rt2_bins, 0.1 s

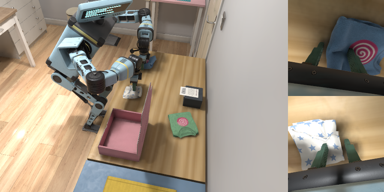R 452 -250 798, 0 -3 -100, -6 100 -3, 40. L 469 -12 802, 0 9 -100, 8 99 9, 58. Base. Camera 670 -1309 1813, -10 69 -71, 98 18 4

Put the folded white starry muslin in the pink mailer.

0 128 128 127 128 128 128 162 128 128 128 128 128 128 122 128 128 128
